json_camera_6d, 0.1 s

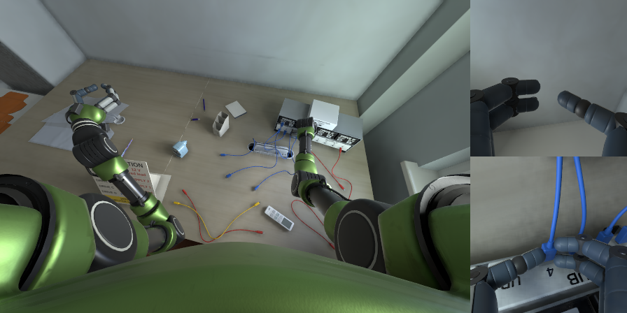R 397 -127 1013, -10 3 99, -93 -34 -8, 8, tips 0 -12 127, 12 14 129, -12 13 130. L -437 -231 513, 9 -93 35, -99 -12 -6, 20, tips 0 19 129, 12 -18 130, -12 -18 130. Base. Head 0 62. Camera 1620, 0 -47 -88
{"right": {"position": [0.397, -0.127, 1.013], "rotation": [-0.341, 0.938, -0.059, -0.935, -0.345, -0.084], "gripper": 0.008, "thumb": [0.000, -0.012, 0.127], "index": [0.012, 0.014, 0.129], "middle": [-0.012, 0.013, 0.130]}, "left": {"position": [-0.437, -0.231, 0.513], "rotation": [-0.100, 0.339, 0.936, -0.991, -0.120, -0.062], "gripper": 0.020, "thumb": [0.000, 0.019, 0.129], "index": [0.012, -0.018, 0.130], "middle": [-0.012, -0.018, 0.130]}, "base": [0.000, 0.000, 0.000], "head": [-0.001, 1.081]}

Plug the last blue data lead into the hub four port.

{"right": {"position": [0.401, -0.136, 1.015], "rotation": [-0.351, 0.936, -0.028, -0.931, -0.352, -0.099], "gripper": 0.000, "thumb": [0.000, 0.001, 0.119], "index": [0.012, 0.002, 0.124], "middle": [-0.012, 0.002, 0.124]}, "left": {"position": [-0.436, -0.232, 0.514], "rotation": [-0.100, 0.339, 0.935, -0.991, -0.121, -0.063], "gripper": 0.020, "thumb": [0.000, 0.019, 0.129], "index": [0.012, -0.017, 0.130], "middle": [-0.012, -0.018, 0.130]}, "base": [0.000, 0.000, 0.000], "head": [-0.002, 1.081]}
